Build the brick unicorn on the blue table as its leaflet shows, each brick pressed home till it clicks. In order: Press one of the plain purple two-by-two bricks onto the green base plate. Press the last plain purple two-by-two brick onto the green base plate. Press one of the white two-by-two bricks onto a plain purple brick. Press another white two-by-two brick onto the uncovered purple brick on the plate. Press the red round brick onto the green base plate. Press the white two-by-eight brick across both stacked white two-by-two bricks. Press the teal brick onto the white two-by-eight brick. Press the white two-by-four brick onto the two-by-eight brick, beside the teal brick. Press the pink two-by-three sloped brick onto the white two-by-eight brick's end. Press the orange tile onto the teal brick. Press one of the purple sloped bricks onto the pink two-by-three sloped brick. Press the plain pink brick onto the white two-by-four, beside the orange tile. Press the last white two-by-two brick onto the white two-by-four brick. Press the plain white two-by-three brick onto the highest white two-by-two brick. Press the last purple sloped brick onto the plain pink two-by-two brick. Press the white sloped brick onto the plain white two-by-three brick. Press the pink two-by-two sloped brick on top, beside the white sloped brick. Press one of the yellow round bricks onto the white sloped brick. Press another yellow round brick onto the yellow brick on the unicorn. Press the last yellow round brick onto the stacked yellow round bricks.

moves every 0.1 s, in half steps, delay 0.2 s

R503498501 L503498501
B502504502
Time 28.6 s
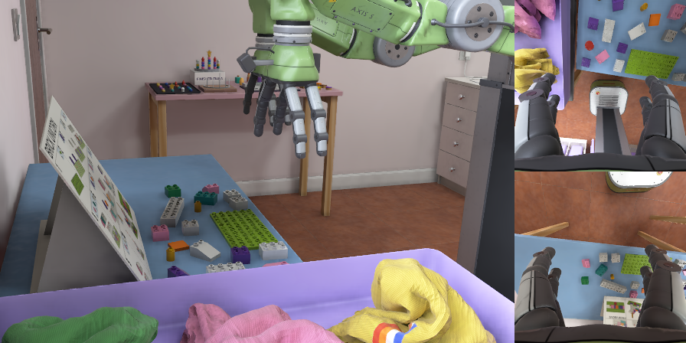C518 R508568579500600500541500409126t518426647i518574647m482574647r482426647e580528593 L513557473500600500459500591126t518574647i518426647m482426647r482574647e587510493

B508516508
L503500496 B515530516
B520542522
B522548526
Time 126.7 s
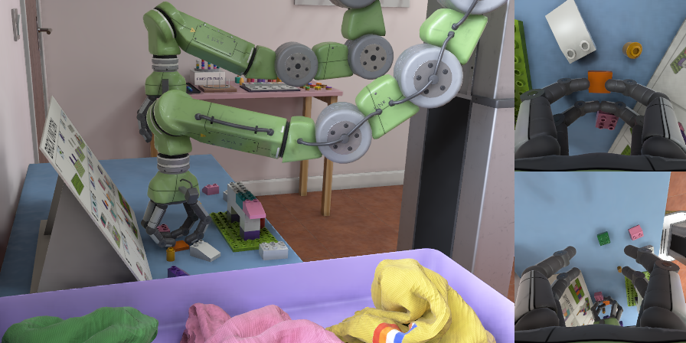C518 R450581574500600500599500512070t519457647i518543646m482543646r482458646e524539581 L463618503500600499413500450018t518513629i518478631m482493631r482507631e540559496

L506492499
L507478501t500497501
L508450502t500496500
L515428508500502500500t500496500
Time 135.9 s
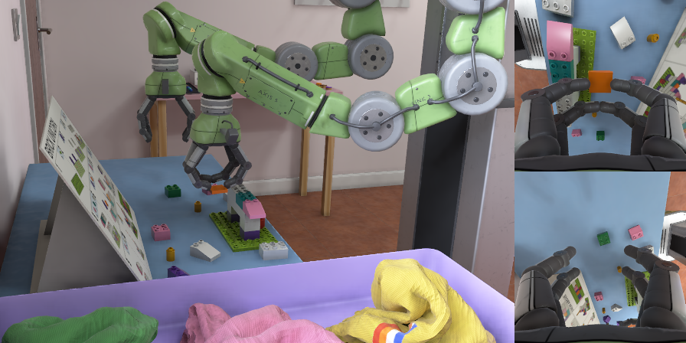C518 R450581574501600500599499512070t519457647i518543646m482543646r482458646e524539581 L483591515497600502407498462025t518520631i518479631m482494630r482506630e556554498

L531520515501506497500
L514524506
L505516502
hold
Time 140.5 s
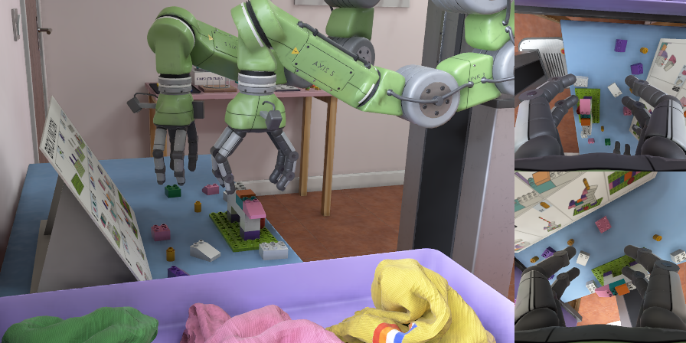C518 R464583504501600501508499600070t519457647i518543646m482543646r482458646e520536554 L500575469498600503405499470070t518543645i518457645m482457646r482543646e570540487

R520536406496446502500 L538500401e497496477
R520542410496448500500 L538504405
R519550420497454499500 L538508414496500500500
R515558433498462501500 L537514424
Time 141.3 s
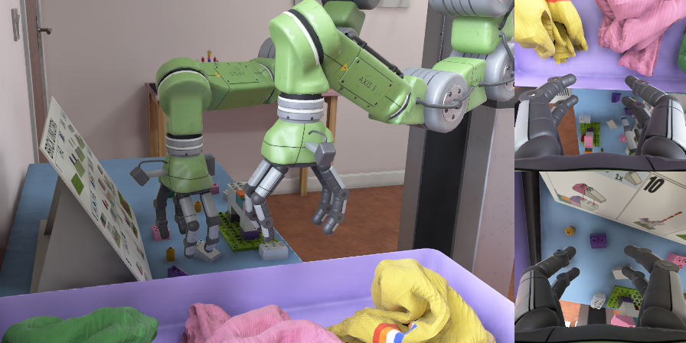C518 R472601468500600501442499581070t519457647i518543646m482543646r482458646e516533531 L514578430499600501405500470070t518543645i518457645m482457646r482543646e570541477

R500508504 L503504501
hold
hold
hold
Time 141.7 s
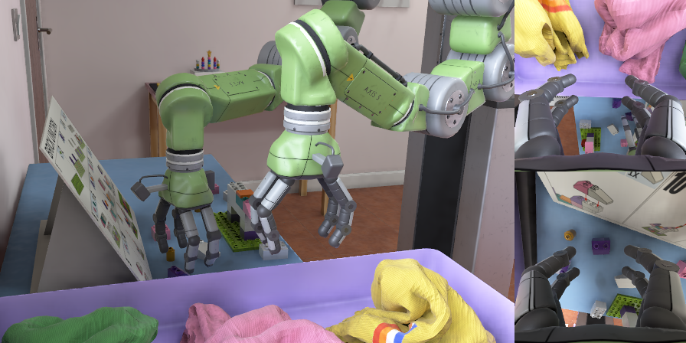C518 R472606468500600501441500581070t519457647i518543646m482543646r482458646e516535530 L515581427500600500405500470070t518543645i518457645m482457646r482543646e570542476

hold
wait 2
R500498504 L498498505
hold
hold
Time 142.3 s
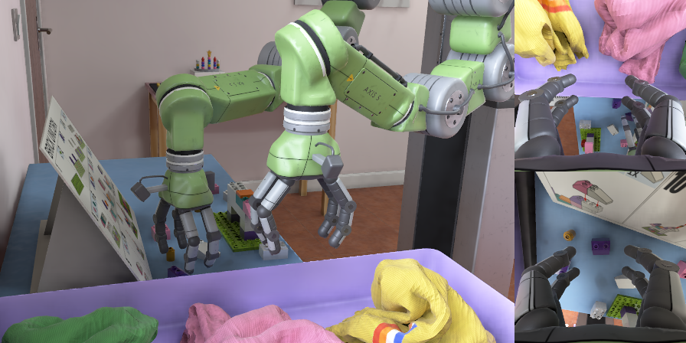C518 R472606468500600500442500581070t519457647i518543646m482543646r482458646e516535530 L515581427500600500405500470070t518543645i518457645m482457646r482543646e570542476

R502498504
hold
Rt500503500i500497500m500497500r500503500
R500508504500498500500t500508500i500491500m500491500r500509500
R500522504t500512500i500488500m500488500r500512500
R500526504499498498500t500512500i500488500m500488500r500512500
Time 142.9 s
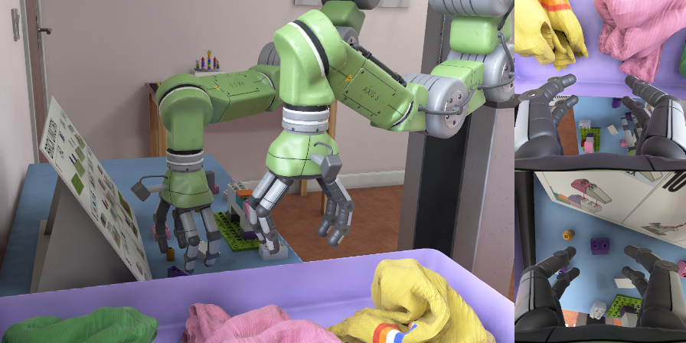C518 R472606468500600500442500581069t519458647i518542646m482542646r482458646e517535531 L515581428500600500405500470070t518543645i518457645m482457646r482543646e570542476

R500524504t500512500i500488500m500488500r500511500
R500516504t500512500i500488500m500488500r500511500
R502510504t500512500i500488500m500489500r500511500
R501502502t500511500i500488500m500489500r500511500
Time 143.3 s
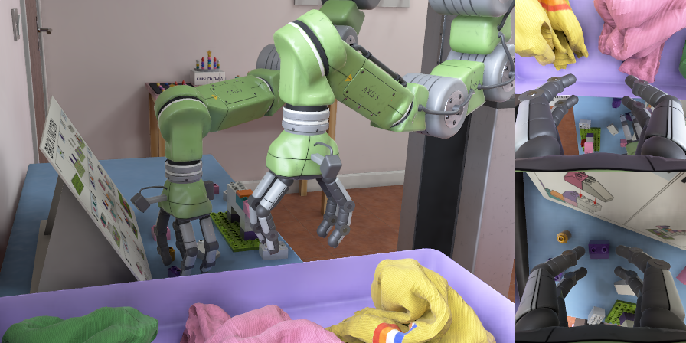C518 R472611468501600500440500580040t519473647i518529646m482528646r482472646e516536531 L515581428500600500405500470070t518543645i518457645m482457646r482543646e570542476

Rt500506498i500492497m500494498r500506498
Rt500516492i500475489m500481491r500519491
Rt500527485i500461478m500469481r500530482
R501488502t500530484i500458476m500471482r500529482
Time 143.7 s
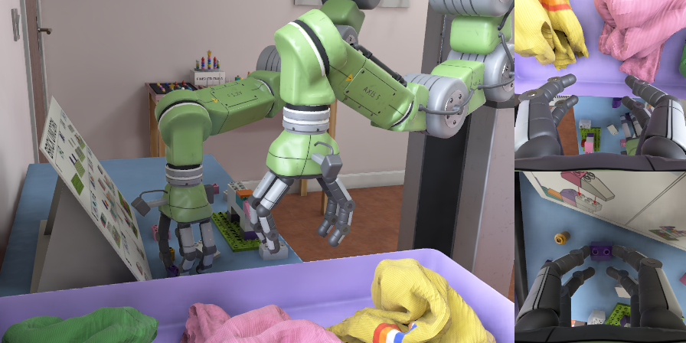C518 R472612468500600500440500580027t519480648i518523648m482516646r482484646e516537531 L515581428499600500405500470070t518543645i518457645m482457646r482543646e570542476

R502470504t500531484i500457476m500476486r500524486
R506446508498508501500
R513430516500520500500
R522428529500540500500m500476485
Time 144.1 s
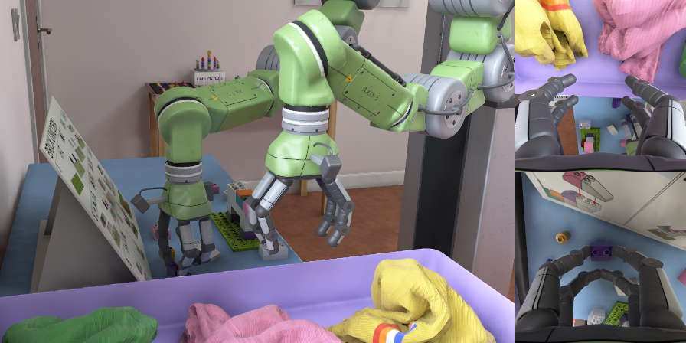C518 R472610468501600500440500580025t519481646i518522646m482505640r482495640e516536531 L515581428500600500405500470070t518543645i518457645m482457646r482543646e570542476

R532438539500558500500 L502498504
R539452547502568499500
R539458547502570499500
R539466547502572499500
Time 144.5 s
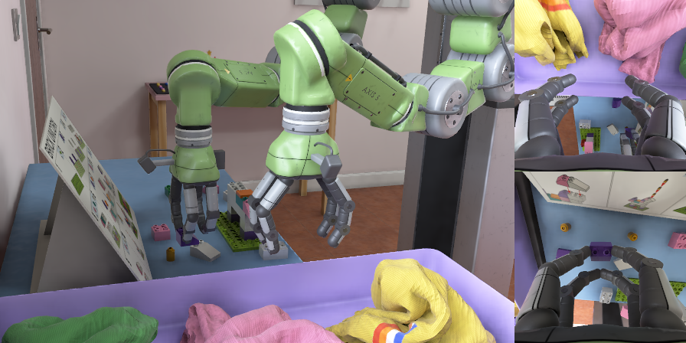C518 R476596474500600499464501593025t519481646i518522646m482505641r482495641e521537537 L515581428500600500405500470070t518543645i518457645m482457646r482543646e570542476

R540472549502572499500
R540478549502572499500
R540480549501572497500
R540484549501574497500
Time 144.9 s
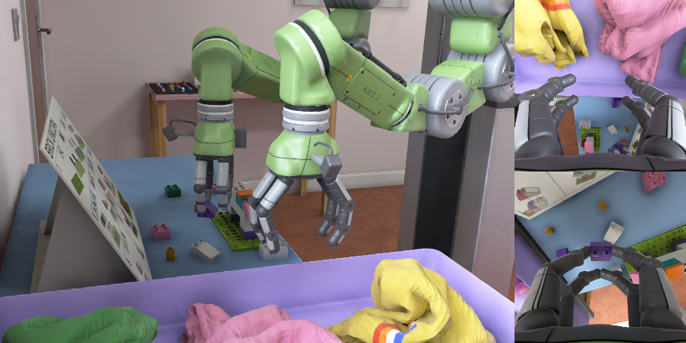C518 R484589483499600499516501599025t519481646i518522646m482505641r482495641e528541546 L515581428500600500405500470070t518543645i518457645m482457646r482543646e570542476

R540486549502574499500
R540490549504572498500e530502539
R540494549502570499500
R537502544502566499500
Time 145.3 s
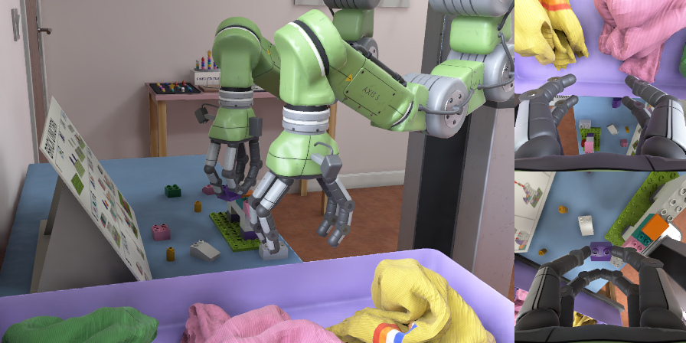C518 R491585492499600499559502581025t519481646i518522646m482505641r482495641e535545555 L515581428500600500405500470070t518543645i518457645m482457646r482543646e570542476

R531510538501556497500
R520518525501538497500
R510524515502520499500
R504520507
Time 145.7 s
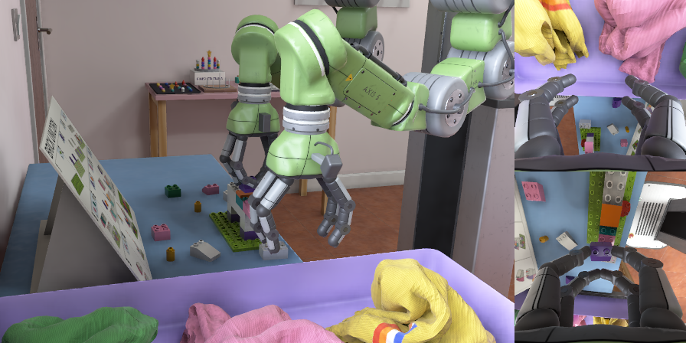C518 R500585502499600499592501539025t519481646i518522646m482505641r482495641e541548563 L515581428499600500405500470070t518543645i518457645m482457646r482543646e570542476

R502514504
hold
hold
hold
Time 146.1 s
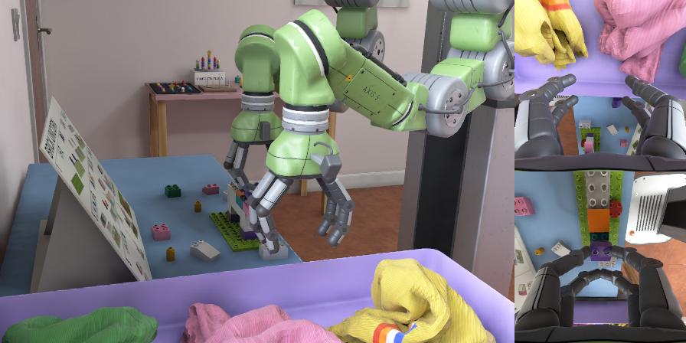C518 R501589504500600500595500531025t519481646i518522646m482505641r482495641e542551565 L515581428500600500405500470070t518543645i518457645m482457646r482543646e570542476

R501500502
hold
R501500502500502500500
hold
hold
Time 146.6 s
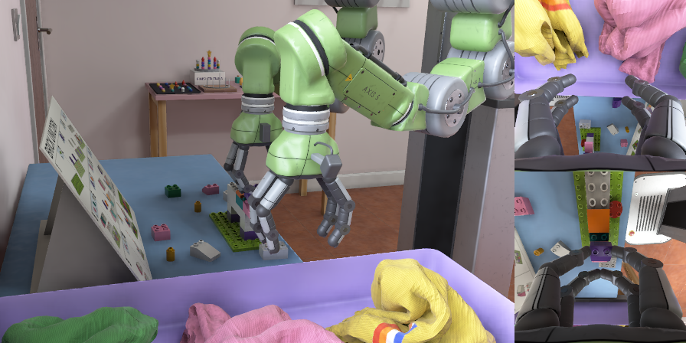C518 R501589504500600500595500531025t519481646i518522646m482505641r482495641e542551565 L515581428500600500405500470070t518543645i518457645m482457646r482543646e570542476

hold
R500498500500496500500
R498500496500494500500
R498502496e498496496
R500504500e500496500
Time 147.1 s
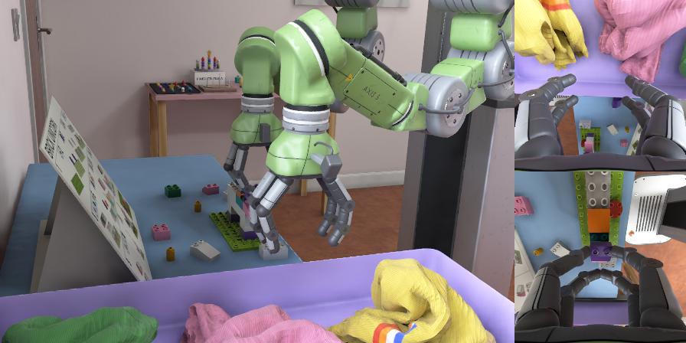C518 R501589504500600500595500532025t519481646i518522646m482505641r482495641e542551565 L515581428500600500405500470070t518543645i518457645m482457646r482543646e570542476

R501506502e501500502
R502506504e500504500
R501506502e500504500
R503506501e500504500
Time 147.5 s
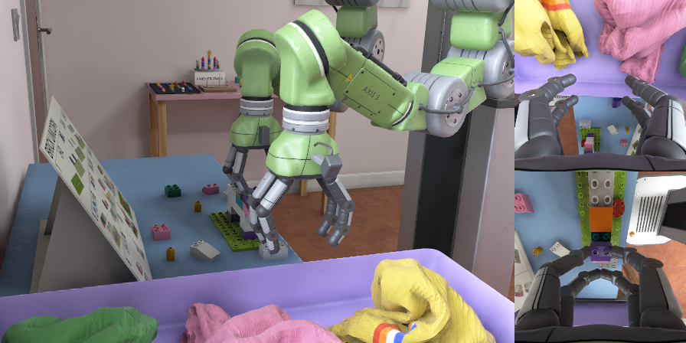C518 R501591503500600500594500533025t519481646i518522646m482505641r482495641e541550565 L515581428500600500405500470070t518543645i518457645m482457646r482543646e570542476

R504508503e501504502
R502512504
R502514504
R504514503
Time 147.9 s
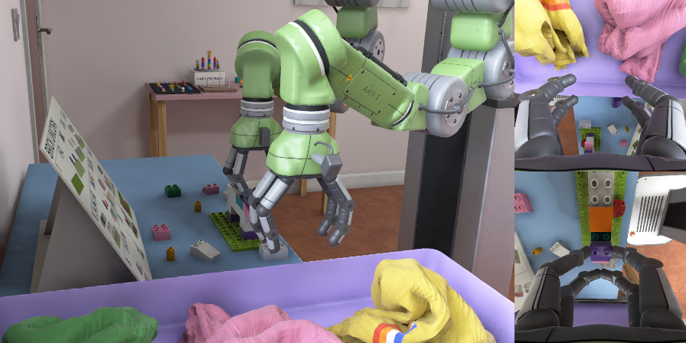C518 R501591503500600500594500533025t519481646i518522646m482505641r482495641e541551565 L515580428499600500405500470070t518543645i518457645m482457646r482543646e570542476

hold
hold
hold
R502508504
R502500504
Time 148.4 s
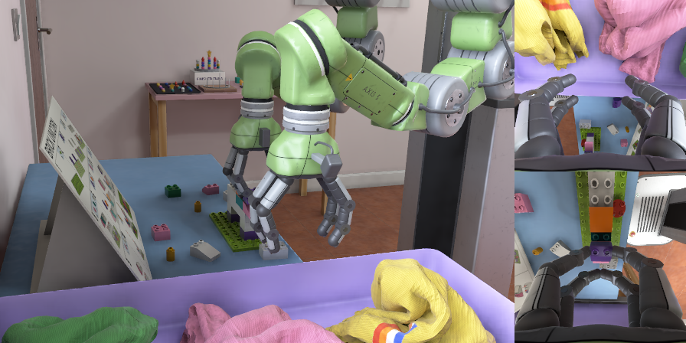C518 R501591503499600500594501533025t519481646i518522646m482505641r482495641e541551565 L515581428499600500405500470070t518543645i518457645m482457646r482543646e570542476

R504496503
R503492501
R501490502
R502494504
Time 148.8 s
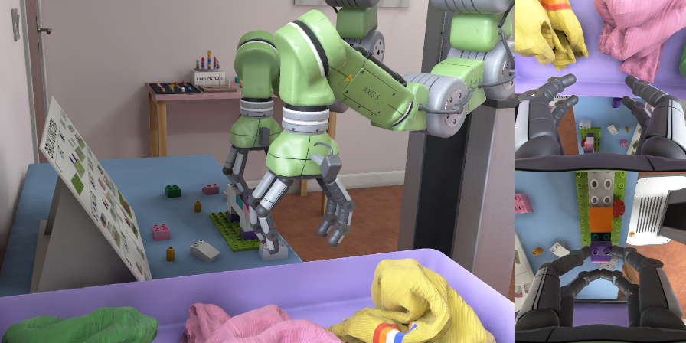C518 R501591503500600501594500533025t519481646i518522646m482505641r482495641e541551565 L515581428500600500405500470070t518543645i518457645m482457646r482543646e570542476

hold
hold
hold
hold
